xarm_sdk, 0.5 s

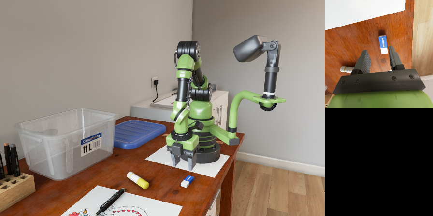R 150 188 74, -15 -12 -98, -66 75 1, 48. Camera 451 887 448, -30 -93 -24, -95 30 0
arm.set_servo_cartesian([149.6, 188.5, 74.3, 179.5, -11.4, -138.6])
arm.set_gripper_position(430)

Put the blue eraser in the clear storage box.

arm.set_servo_cartesian([146.4, 203.4, 68.9, 180.2, -11.6, -139.3])
